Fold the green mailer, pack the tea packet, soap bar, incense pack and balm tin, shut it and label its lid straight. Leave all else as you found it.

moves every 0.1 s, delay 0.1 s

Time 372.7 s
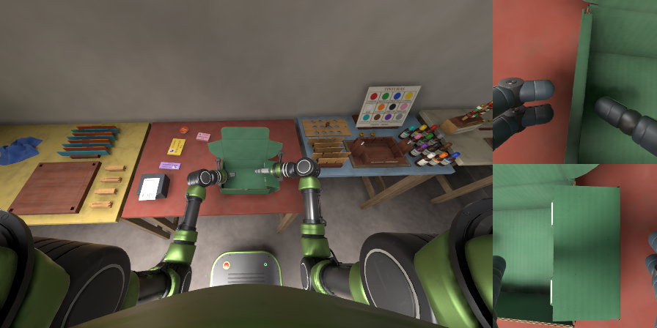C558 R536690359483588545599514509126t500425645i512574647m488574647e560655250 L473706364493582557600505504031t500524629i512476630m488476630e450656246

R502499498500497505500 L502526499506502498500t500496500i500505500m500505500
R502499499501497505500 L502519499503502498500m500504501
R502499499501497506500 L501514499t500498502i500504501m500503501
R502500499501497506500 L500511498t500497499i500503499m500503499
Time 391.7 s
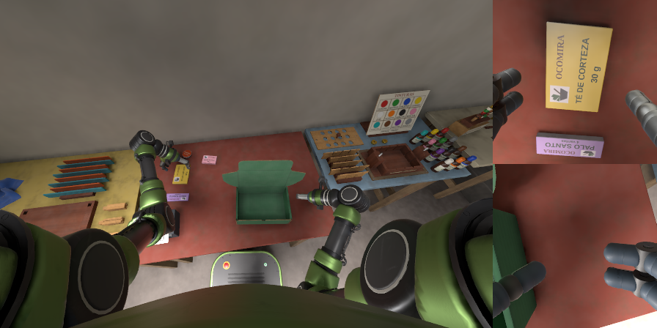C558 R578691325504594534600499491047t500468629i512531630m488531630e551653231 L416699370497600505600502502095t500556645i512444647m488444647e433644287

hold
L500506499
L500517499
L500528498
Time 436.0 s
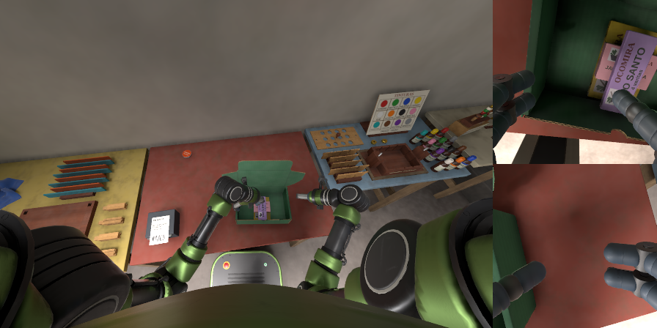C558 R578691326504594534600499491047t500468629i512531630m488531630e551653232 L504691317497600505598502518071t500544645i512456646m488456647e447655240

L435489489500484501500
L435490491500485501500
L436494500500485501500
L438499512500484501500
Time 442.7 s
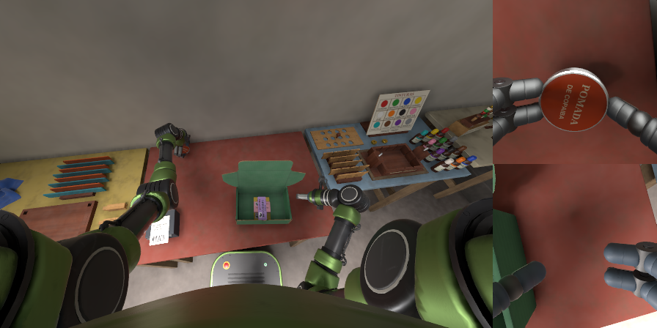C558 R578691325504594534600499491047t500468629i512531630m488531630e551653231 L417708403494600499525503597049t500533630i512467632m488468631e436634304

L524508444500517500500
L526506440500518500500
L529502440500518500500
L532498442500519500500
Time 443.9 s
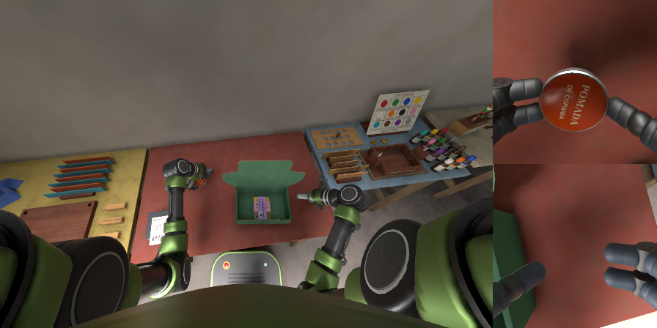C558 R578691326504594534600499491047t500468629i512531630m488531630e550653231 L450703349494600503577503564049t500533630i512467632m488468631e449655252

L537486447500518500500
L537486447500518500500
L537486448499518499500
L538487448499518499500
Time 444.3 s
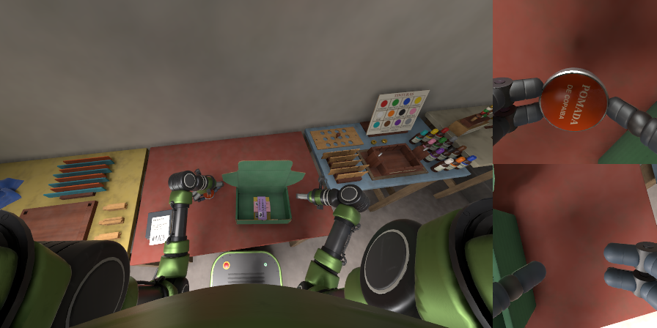C558 R578691326504594534600499491047t500468629i512531630m488531630e550653232 L463699331494600504589503545049t500533630i512467632m488468631e450655237

L542487453499519499500
L547488460499519500500
L554490475499519500500
L560492489499518499500
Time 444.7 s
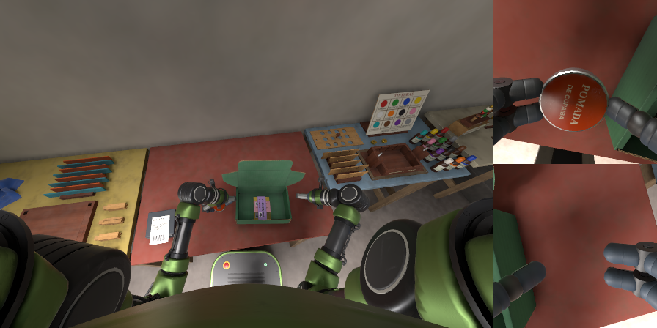C558 R578691326504594534600499491047t500468629i512531630m488531630e551653232 L477694316495600505597503524049t500533630i512467632m488468631e447653226

L564494502500517499500
L565495508500516499500
L566496511500511499500
L566495511
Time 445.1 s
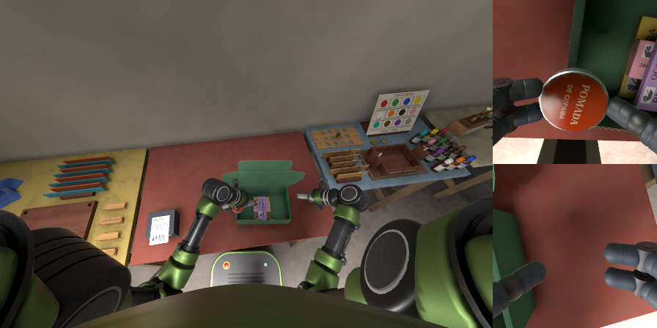C558 R578691326504594534600499491047t500468629i512531630m488531630e551653232 L499692316496600506600504504049t500533630i512467632m488468631e445655235

L566495511
L562497509
L544510506
L523525503
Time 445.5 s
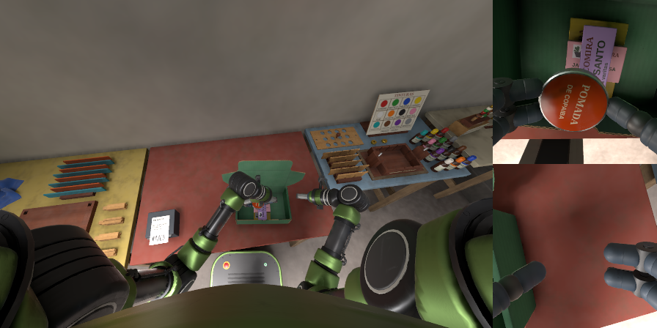C558 R578691326504594534600499491047t500468629i512531630m488531630e550653232 L520691319497600505600503502049t500533630i512467632m488468631e452655249

L506535500
L500538499
L499534499
L499526499t500496499i500504499m500504499
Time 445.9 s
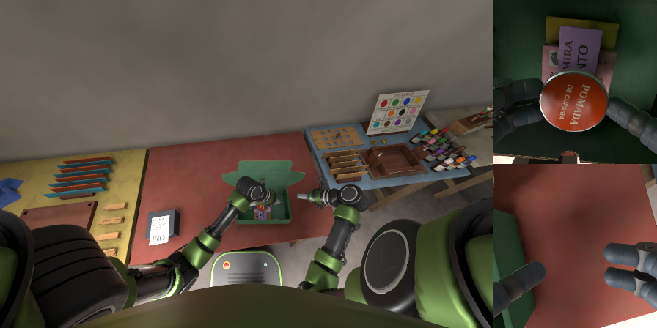C558 R578691326504594534600499491047t500468629i512531630m488531630e550653232 L524703320497600505600503502049t500533630i512467632m488468631e454655250

Lt500499500i500502500m500501500
L499502499t500501501i500499501m500499501
L500495499t500502503i500498503m500498503
L500493499t500503505i500496505m500496505
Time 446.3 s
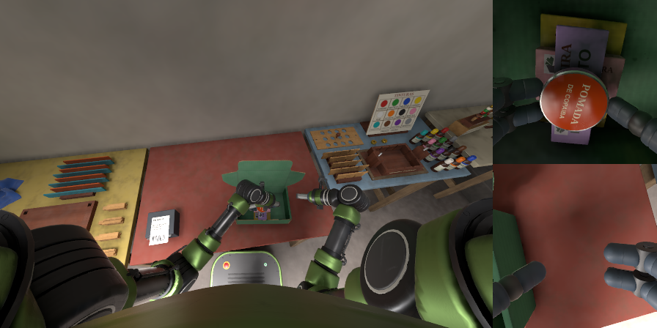C558 R578691326504594534600499491047t500468629i512531630m488531630e550653232 L524708320497600505600503502051t500535630i512466632m488467632e453655250

L500495499t500504507i500497506m500496507
Lt500505507i500496506m500495506
Lm500497504
hold
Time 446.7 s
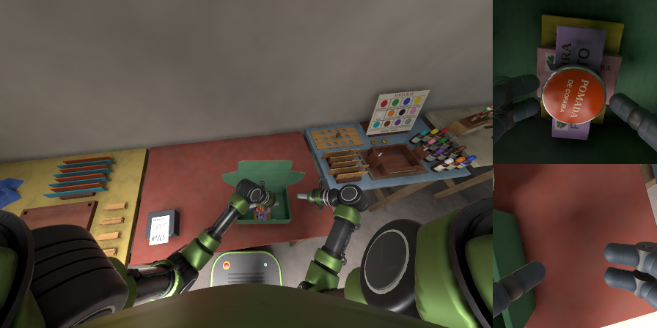C558 R578691326504594534600499491047t500468629i512531630m488531630e550653232 L524706320497600505600503502061t500540638i512462639m488461639e453655250

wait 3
L499499499
hold
hold
L499484498
L499469498
L499458499
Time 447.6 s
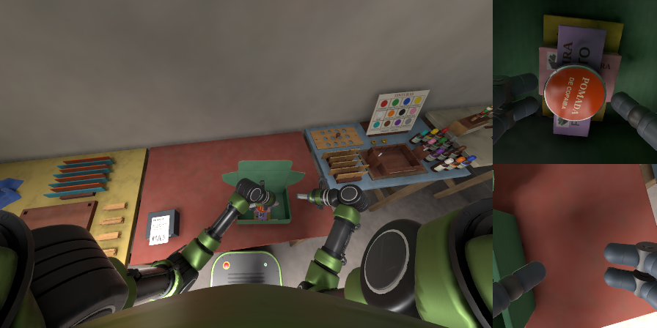C558 R578691326504594534600499491047t500468629i512531630m488531630e550653232 L524704320497600505600503502063t500541639i512461640m488460640e453655250

L499458499
L500470499
L500484499
hold
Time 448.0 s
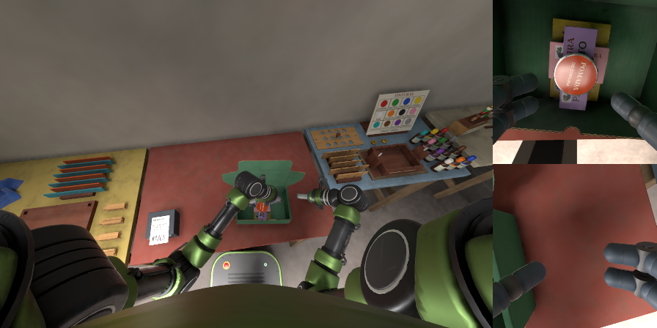C558 R578691326504594534600499491047t500468629i512531630m488531630e550653232 L524691320498600506600502502063t500541639i512461640m488460640e454655251

hold
hold
hold
B494496500
B482490500
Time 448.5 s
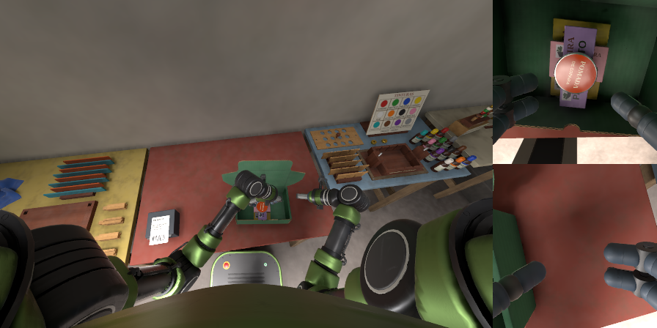C558 R578691326504594534600499491047t500468629i512531630m488531630e550653232 L524691320497600505600503502063t500541639i512461640m488460640e454655251

B470483499
B460477499
B453472499
B449470499
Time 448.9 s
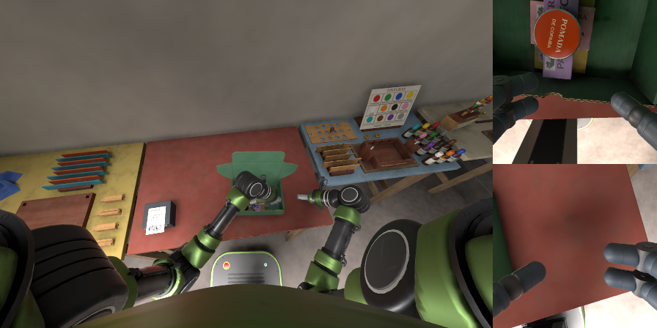C559 R578691324504594534600499491047t500468629i512531630m488531630e549653233 L524691318498600505600502502063t500541639i512461640m488460640e453655253

B449470498
B452472498
B457476499
B466481499
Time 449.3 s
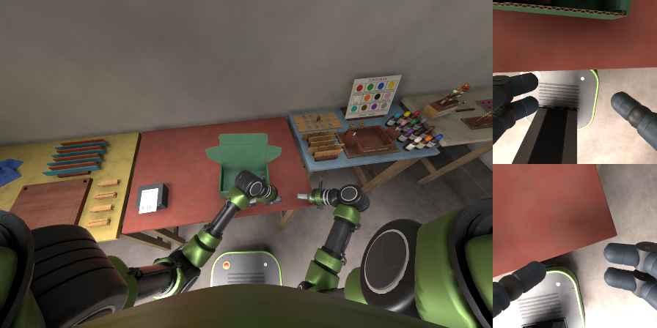C558 R577691326504594534600500491047t500468629i512531630m488531630e548654235 L523691320497600506600503502063t500541639i512461640m488460640e452655255

B477487499
B489493500
hold
hold
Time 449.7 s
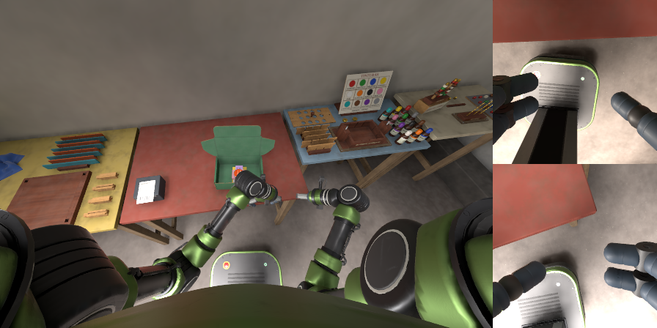C558 R577691327504594535600500491047t500468629i512531630m488531630e549654233 L523690321497600506600503502063t500541639i512461640m488460640e453655253

hold
hold
hold
R490488513504495502500t500498502i500502502m500502502 L486488512504502498500t500501502i500498502m500499502 B500500500
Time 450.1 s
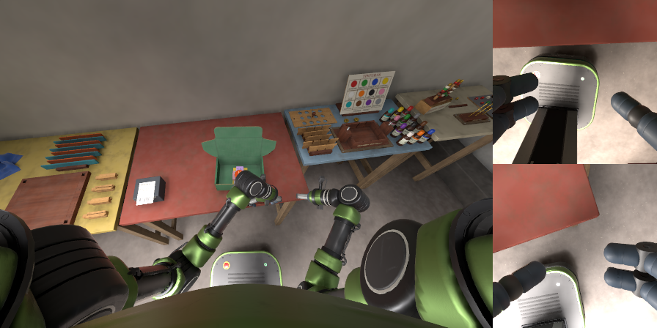C558 R578691325504594534600499491047t500468629i512531630m488531630e551653231 L524691319497600505600502502063t500541639i512461640m488460640e455655251

R479478531507490505500t500490513i500511513m500510513 L472477528508505496500t500510506i500491506m500491506
R471470545509486506500t500484516i500518516m500518516 L460469541511507494500t500513506i500489506m500486506
R469468548509485507500t500480513i500516512m500516512 L457467543512507494500t500512504i500488504m500488504
R469467548510485507500i500511505m500511505 L457466543512507494500
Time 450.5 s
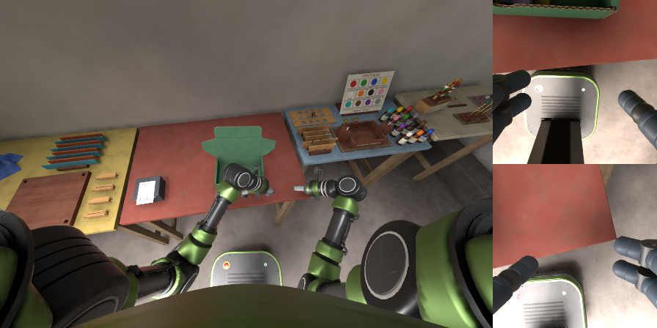C558 R569683338493591542600505505078t500452644i512548645m488547645e556655240 L513682331504599516600497495087t500553645i512450646m488448646e453655252

R469466547510485507500i500507502m500507502 L457465541512507494500
R470466547510485507500i500504501 L457464541513507494500
R470466547510485507500 L457464541513507494500
R469467548510485507500 L458464542513507494500
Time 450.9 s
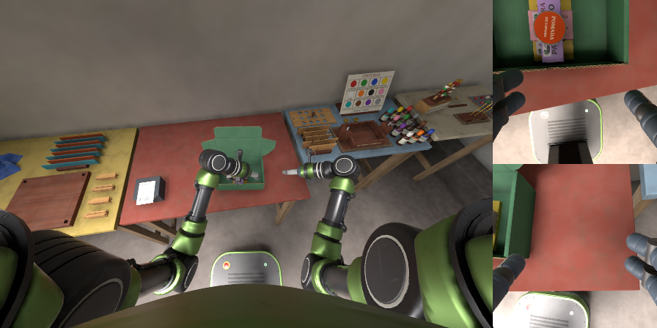C558 R560673353480585548597511521092t500445646i512554647m488554647e561655251 L500671344512595528599491487092t500555646i512446647m488446647e453655255

R469467548510485507500 L457465542512507494500
R469467548510486508500 L457465542512507495500
R469467547510486507500 L457465542512507495500
R465471546508489506500 L458464542512507494500
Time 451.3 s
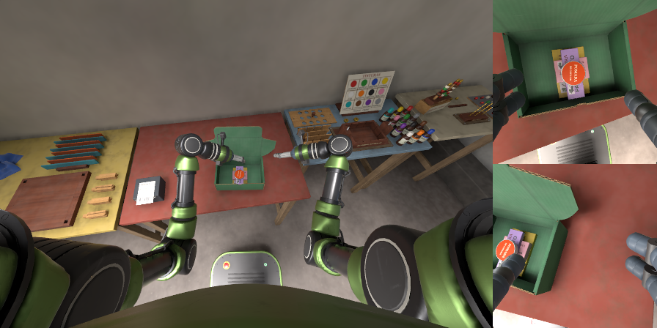C558 R549662370464577553591516539093t500445646i512554647m488555647e565653267 L486659359522589539596487477092t500555646i512446647m488446647e452654264

R461478545505493503500 L457466542512507494500
R454492539503497502500 L457475543513507494500
R451505531 L459488545513507494500
R463509518 L465512543512507494500
